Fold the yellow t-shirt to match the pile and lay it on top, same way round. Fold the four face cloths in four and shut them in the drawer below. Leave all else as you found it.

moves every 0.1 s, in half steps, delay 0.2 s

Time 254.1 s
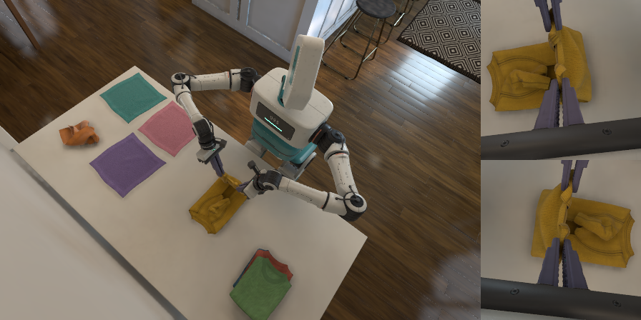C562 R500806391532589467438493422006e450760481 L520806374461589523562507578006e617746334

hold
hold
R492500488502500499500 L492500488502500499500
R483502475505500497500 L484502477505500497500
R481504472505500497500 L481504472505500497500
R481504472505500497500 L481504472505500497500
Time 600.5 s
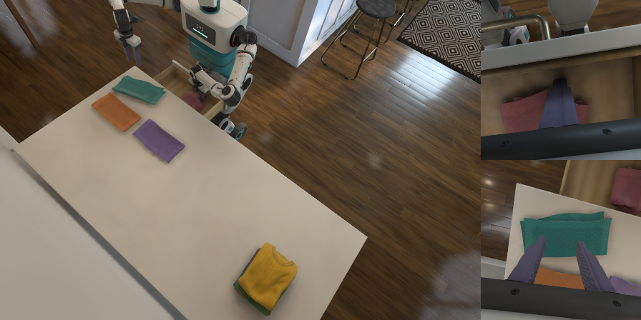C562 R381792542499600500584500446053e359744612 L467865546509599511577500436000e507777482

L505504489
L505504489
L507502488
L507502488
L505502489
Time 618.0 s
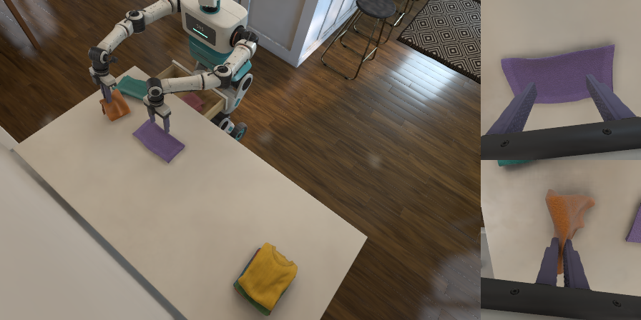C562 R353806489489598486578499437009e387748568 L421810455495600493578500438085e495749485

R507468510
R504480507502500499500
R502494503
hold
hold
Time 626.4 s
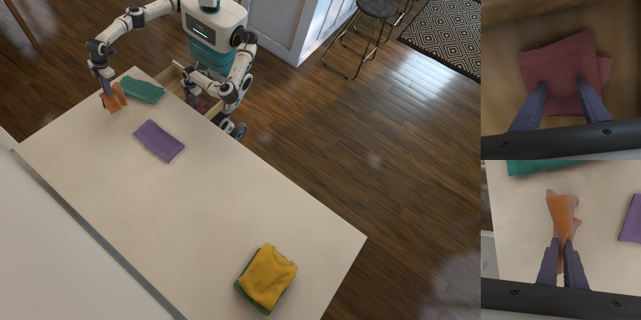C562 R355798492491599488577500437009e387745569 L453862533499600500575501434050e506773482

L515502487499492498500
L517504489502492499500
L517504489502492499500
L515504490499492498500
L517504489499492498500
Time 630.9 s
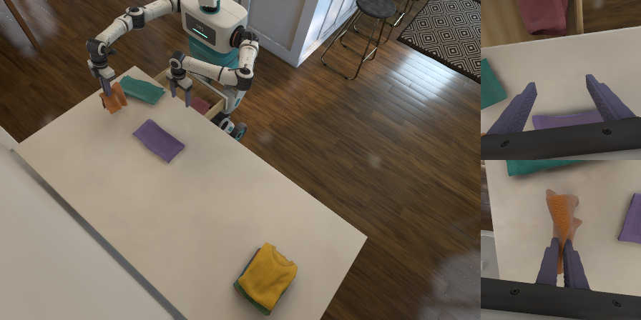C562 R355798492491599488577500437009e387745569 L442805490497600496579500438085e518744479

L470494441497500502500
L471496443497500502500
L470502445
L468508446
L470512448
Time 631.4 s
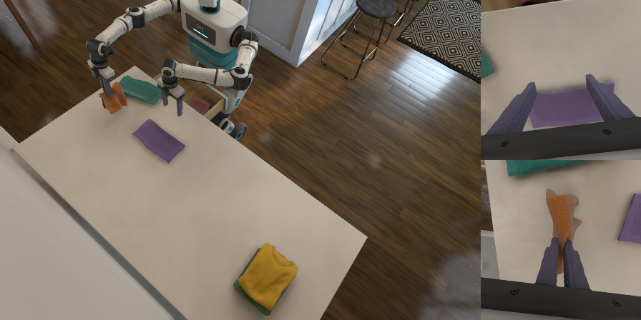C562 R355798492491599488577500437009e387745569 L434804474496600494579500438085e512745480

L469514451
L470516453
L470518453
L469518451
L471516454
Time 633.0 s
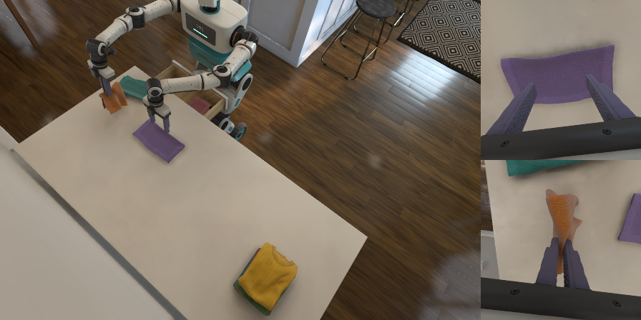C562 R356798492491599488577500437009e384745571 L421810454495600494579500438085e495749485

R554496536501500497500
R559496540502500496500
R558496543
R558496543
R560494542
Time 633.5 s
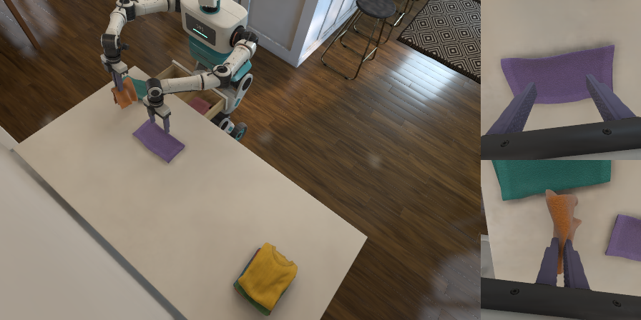C562 R371797502491599488577499437009e372745584 L421810454495600494579500438085e495749485

R559494540503500498500
R559496540
R559496540502502496500
R557496541
R556496539
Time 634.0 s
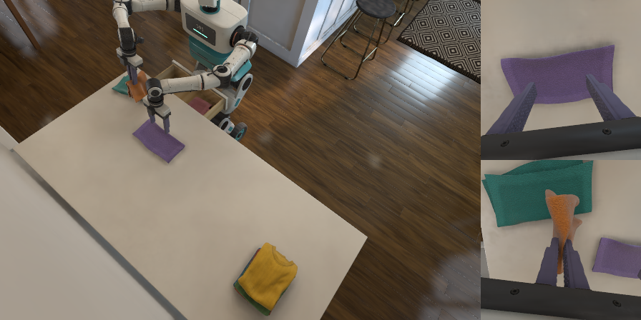C562 R388796514492599489577499436009e368744591 L421810454495600494579500438085e495749485

R557498538
R556500537503500498500
R555500535
R554502533501500497500
R553504532501500497500
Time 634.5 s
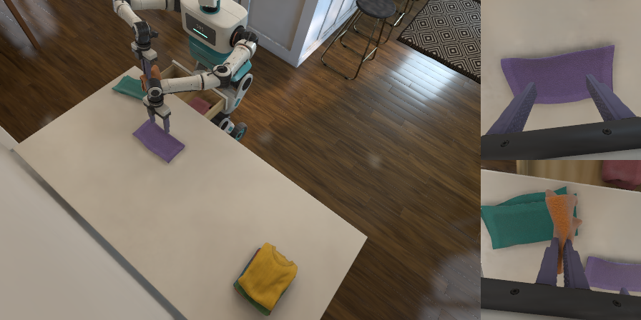C562 R404796525493599490577499436009e367743592 L421810454495600494579500438085e495749485

R552504530502500496500
R553506532502498496500
R553506532501498497500
R552506530501500497500e505492494
R552506530
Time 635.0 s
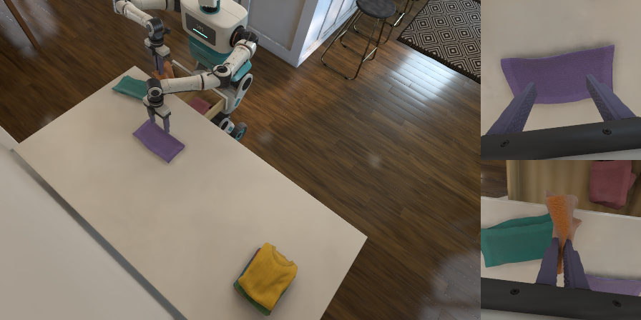C562 R418797533495599490577497436009e368743591 L421810454495600494579500438085e495749485

R550506531501500497500
R548508528
R544514526502500496500
R537522523501500494500
R531528517
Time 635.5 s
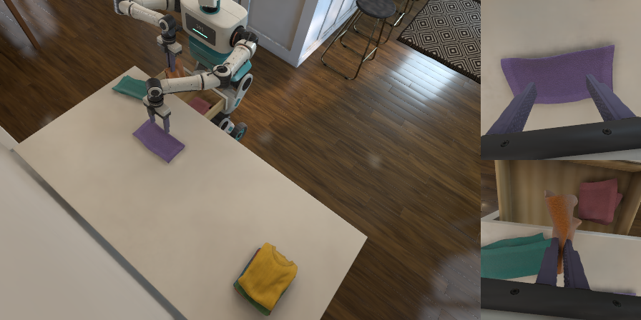C562 R432800541498599490576496436009e370742588 L421810454495600494579500438085e495749485

R525534515498500497500
R520540511
R514544507498500497500
R512546504
R509546503498498497500
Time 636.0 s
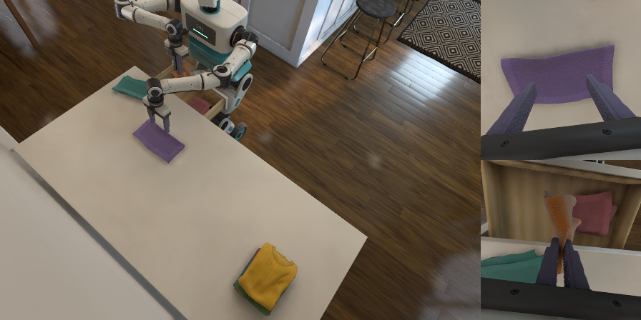C562 R437811544500599489576493436009e370747586 L421810454495600494579500438085e495749485

R507542503498500497500
R504540502498500497500
R501540502498500497500
R502540499498500497500
R500540500496500498500
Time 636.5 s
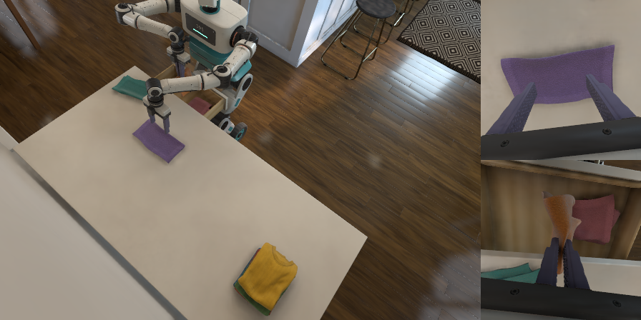C562 R439823545503599487576490436009e369755586 L421810454495600494579500438085e495749485

R500538500496500498500e493518507
R500538500498500497500e496518508
R502532499498500497500
R500518500
hold
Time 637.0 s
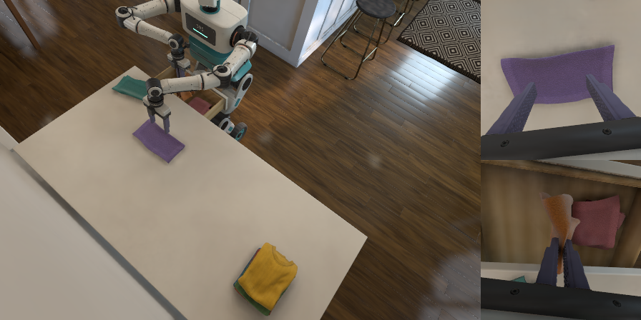C562 R439832545505599485576487436009e368761587 L421810454495600494579500438085e495750485

hold
hold
hold
hold
hold
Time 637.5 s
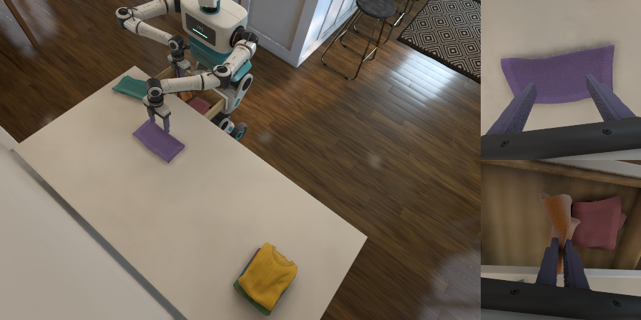C562 R439833545505599485576487436009e368761588 L421810454495600493579500438085e495749485

R500500500499500498500
hold
hold
hold
hold
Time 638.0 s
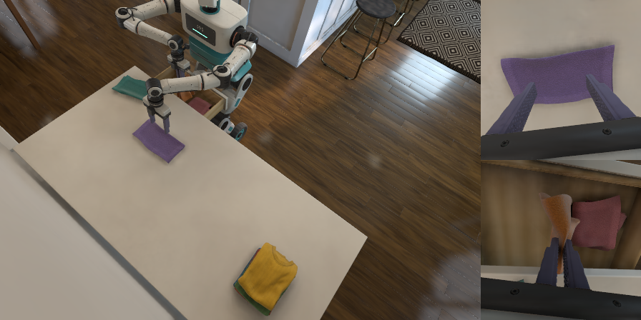C562 R439833545505599484576486436009e368761588 L421810454495600494579500438085e495749485

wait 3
R500508500498500497500
R498516501497500495500
R497520502497500495500
R497520502495500496500
R495518503494500495500
R495516506496500493500
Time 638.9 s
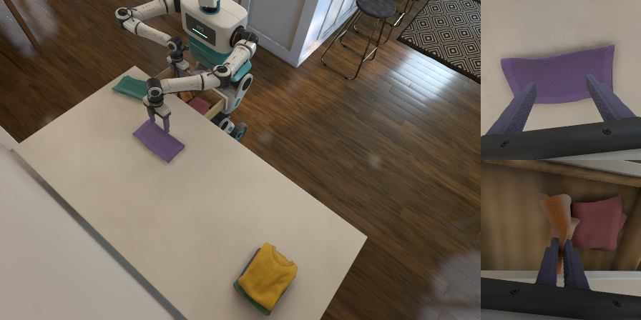C562 R438837545508598481575481437009e366764591 L421810454495600494579500438085e495749485

R490516507496500493500
R487514509496500493500
R486512512496500493500
R485510513494500495500
R483510511494500495500
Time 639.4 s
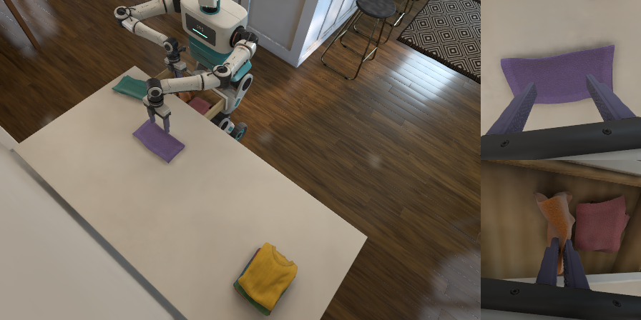C562 R435841548514596477574475438009e362768601 L421810454495600494579500438085e495749485

R485510513496500493500
R485510513496500493500
R485510513496500493500
R485510513496500493500
R483510511494500495500
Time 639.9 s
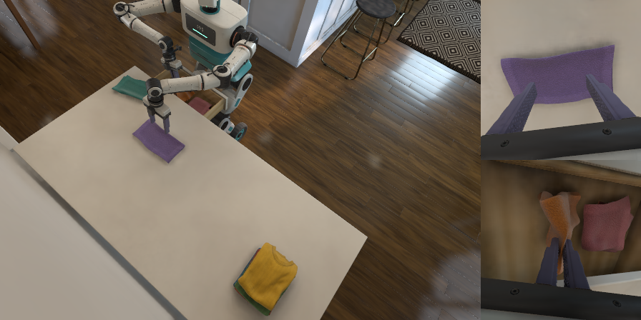C562 R431844551519595473573468439009e358770613 L421810454495600494579500438085e495749485

R485512510495500496500
R486512512497500495500
R488512511496500493500
R487514509496500493500
R487514509497500495500
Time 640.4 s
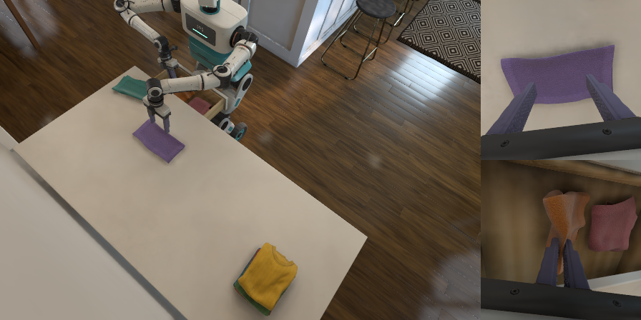C562 R427847554523592469571462441009e357772625 L421810454495600494579500438085e495749485

R487512509495500496500
R487514509494502495500
R490514510496502493500
R488514508497500495500
R488514508497500495500
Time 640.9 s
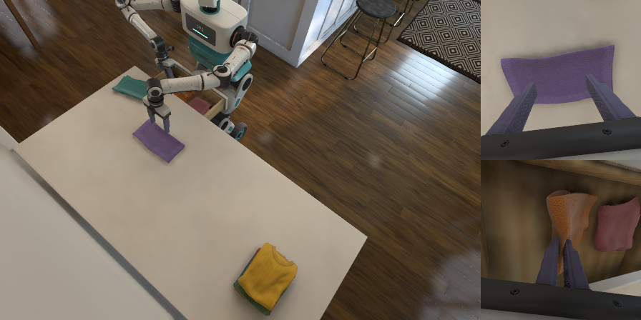C562 R423851557528590465569456442009e357773635 L421810454495600494579500438085e495749485

R490516510497500495500
R490516510497500495500
R488516508
R488518508496500498500
R488518508496500498500e503494515
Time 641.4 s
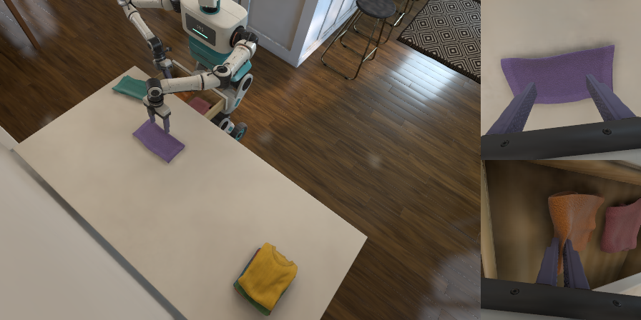C562 R420856559531588463567453443009e358773642 L421810454495600494579500438085e495749485

R488518508498500497500e503496515
R488516508498500497500e504500517
R491516508498500497500
R495510506
L500500500
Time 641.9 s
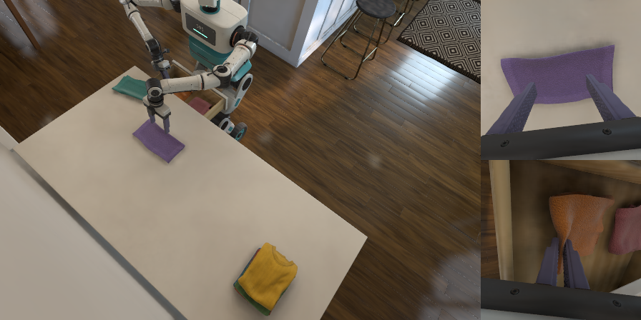C562 R417860561533586461566450444009e359773647 L421810454495600494579500438085e495749485

hold
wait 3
R502500499
hold
R502500499
hold
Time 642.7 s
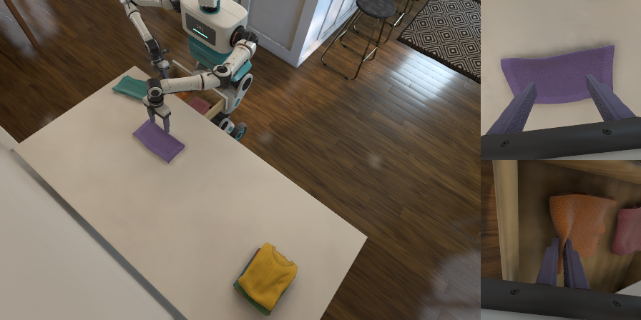C562 R417860561533586461566450444009e359773647 L421810454495600494579500438085e495749485

hold
R498502501500500500511
hold
R497502502
R498502504499500498519
R498500504500500500500
R497498502
R496496501501500502500
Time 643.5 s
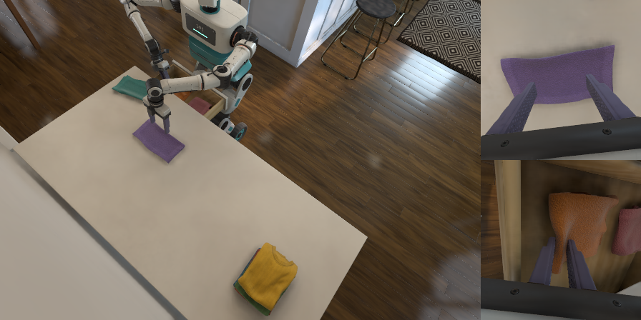C562 R416861562533586461566450444028e359773647 L421810454495600494579500438085e495749485

R495496503
R493494504502500503500
R493490504503500505500
R493488504503500505500
R493488507505500504500
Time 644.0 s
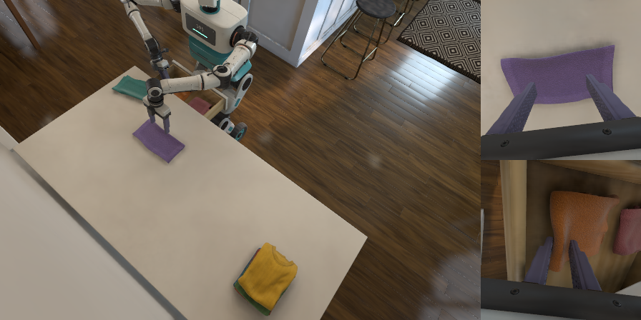C562 R415859563530588463568453443028e359772648 L421810454495600494579500438085e495749485

R493486507505500504500
R492486506503500505500
R492486506503500505500
R492486506503500505500
R493484504505500504500
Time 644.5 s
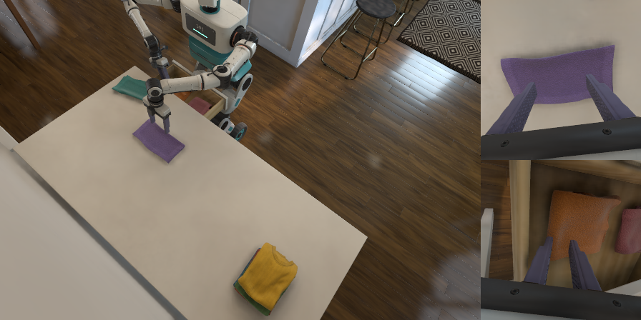C562 R413855565526590466569458442028e359770649 L421810454495600494579500438085e495749485

R493482504506500505500
R495480506507498507500
R495480506507498507500
R497478502508500504500
R499476498508500504532
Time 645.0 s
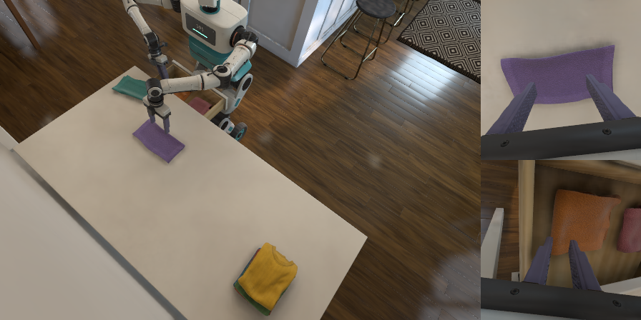C562 R411851566522593471572465440028e358767647 L421810454495600493579500438085e495749485

R502472496507500507500
R505468494508500509500
R509466492510500510500
R511466488508500509500e494478441
R513466487508500509500
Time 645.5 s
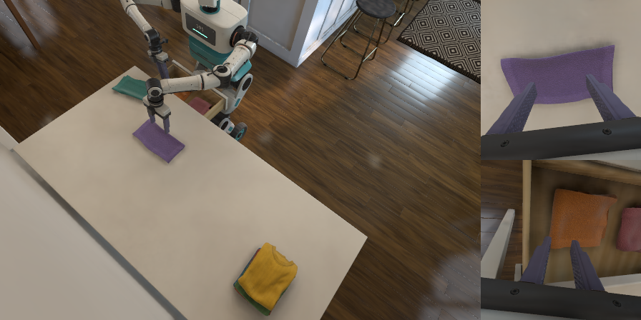C562 R412842565515597479574475438060e356764638 L421810454495600493579500438085e495749485

R511464488508500509500
R511464488508500509500
R513464487510498508500
R513464487511498509500
R511466488508500509500
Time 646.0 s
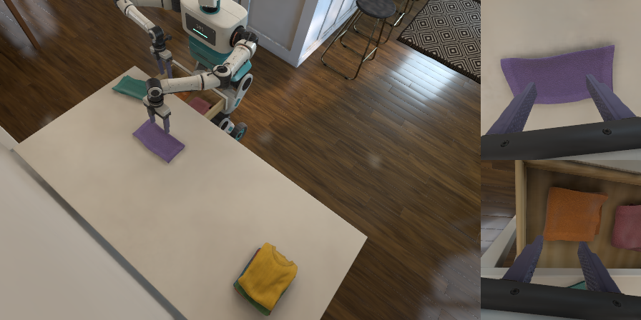C562 R415833562507599486576486436060e356758621 L421810454495600493579500438085e495749485

R507480493
R503494498501500502500
hold
hold
hold
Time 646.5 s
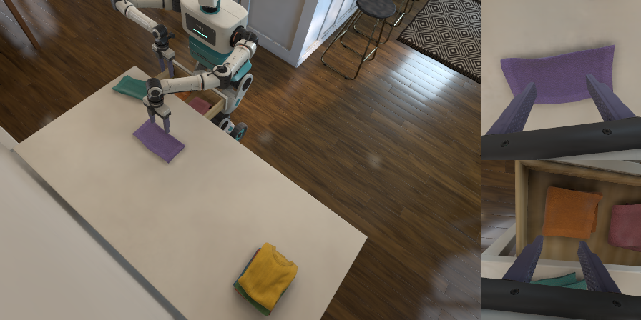C562 R417827560502600491576493436060e358754613 L421810454495600493579500438085e495749485

hold
R497502499
hold
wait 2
R492484496503496501525 L496504493498500501500
R483468490504492502500 L489508488
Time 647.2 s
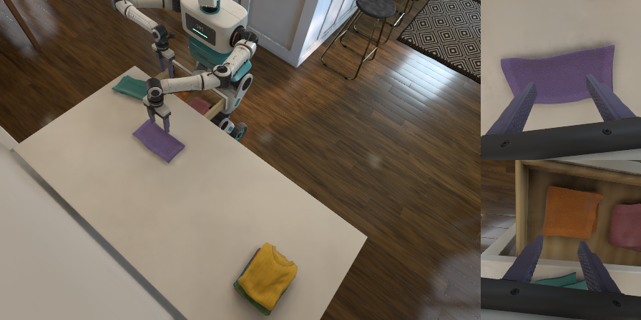C562 R416827560502600491576493436060e357754614 L421810454495600494579500438085e495749485

R481462486505490504500 L488512486498500501500
R480464485505492504500 L488510486497500502500
R474470484506492505500 L488510486
R469474480505490504500 L487510487497500502500
R464480476504488502500 L488510486
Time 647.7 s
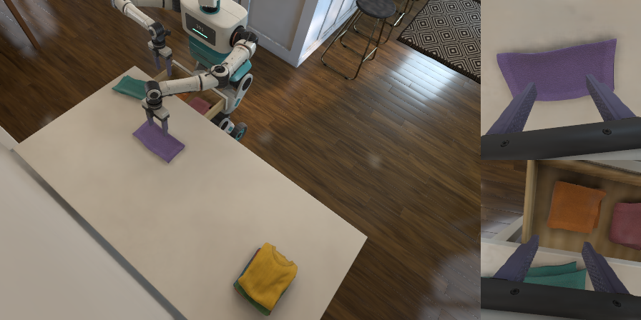C562 R411818556499600496581498442085e358750612 L418813451494599492579500438085e491751487

R459488472503488501500e499492503 L491510487498500501500
R454494468502488499500e501492502 L489510488498500504500
R450496466502486499500 L488510486
R449498464500486500500 L489512488
R449502464501486502500 L489514491498500501500
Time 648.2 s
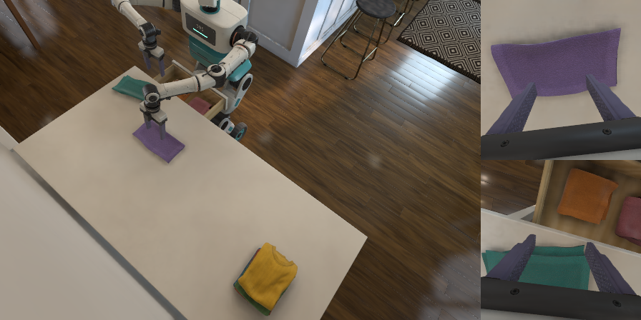C562 R400815549500600499587500451085e358748612 L416815448492599490579500438085e488753489

R451506468501488502500 L492514491
R459510472502488499500 L494516492
R465514478 L494518495
R473518482 L495518496
R480522485 L498518497
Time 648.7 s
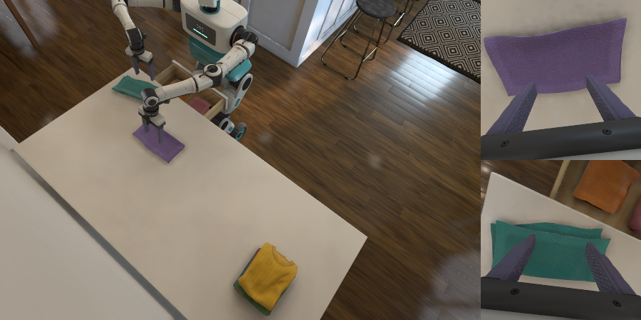C562 R387817540501600501593499462085e359751609 L413820445491599489579500438085e484755491

R483526490 L498520497
R484528491 L497520495
R487530492 L495520496
R489530491 L496520498
R490526492 L498518497
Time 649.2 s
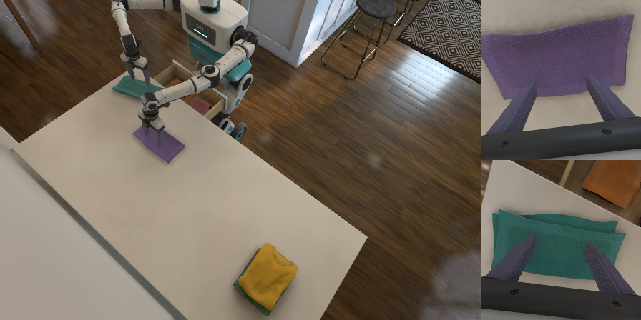C562 R382823537501600500593499462085e359754608 L412825444491599489579500438085e481758493

R492516496 L498512497
hold
hold
hold
hold
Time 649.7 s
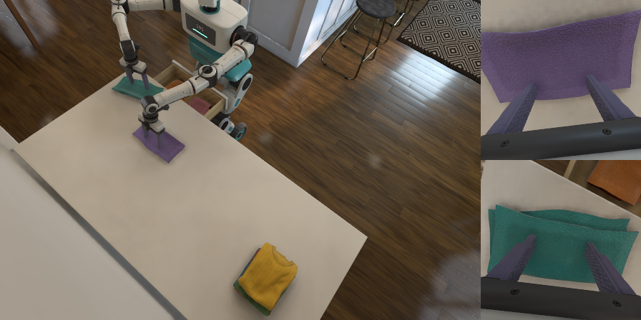C562 R381828536501600500593500462085e359756608 L412828444491599489579500438085e479760494

hold
hold
hold
R500498500
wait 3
R500506500 L500504500
R501512497 L500510500
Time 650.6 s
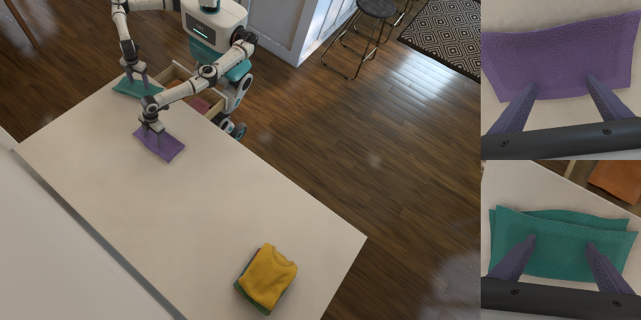C562 R381828536500600500592500462085e359756608 L412828444491599489579500438085e479760494

R501516497 L500514500
R499516498498498501500 L500514500
R499514498 L498512501
R499512498 L498512501
R499508498 L500508500
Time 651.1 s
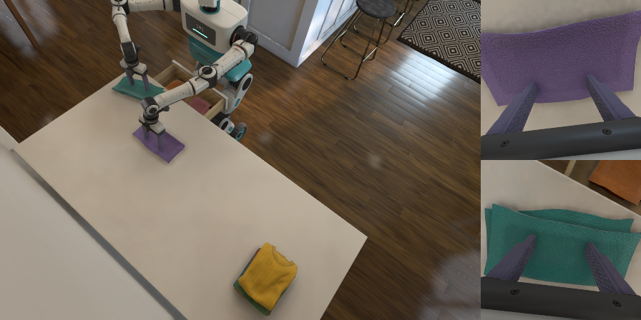C562 R380831535500600500593500463085e359757607 L412831444491599489579500438085e479761494

hold
hold
hold
R500502500 L500504500
R500504500 L500506500
L500506500
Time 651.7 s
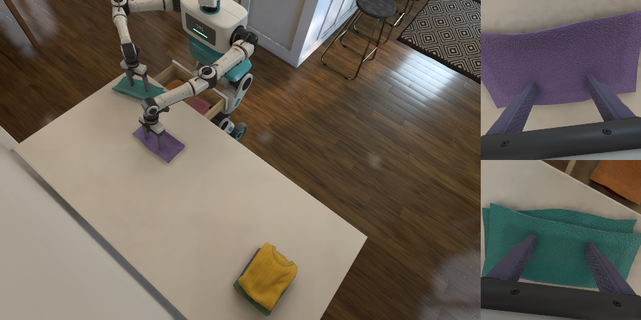C562 R380832535500600499593500463085e359758607 L412832444491599489579500438085e479762495

R500504500 L502508499
hold
R500506500 L502508499499500498500
hold
hold
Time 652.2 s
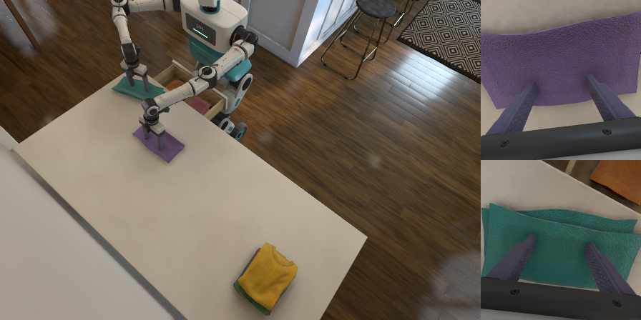C562 R380833535500600499593500463085e359758607 L412833444491599489579500438085e479762495

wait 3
R500506500503500501494 L502508499500500500495
hold
R500504500500500500500 L502510499500500500495
hold
L500508500502500499497
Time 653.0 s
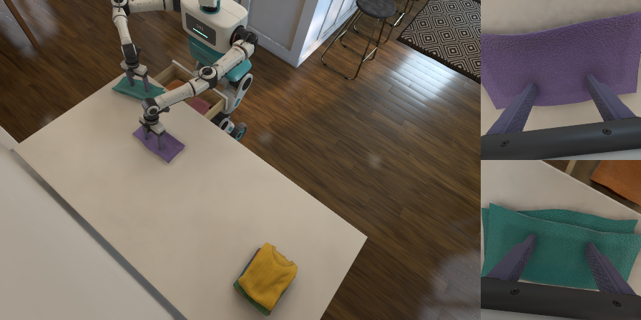C562 R380833535500600500593500463082e359758607 L412833444491599488579500438080e480762494

R500506500
R500506500502500499495 L500510500500500500497
hold
R500506500500500500497 L500508500500500500497
hold
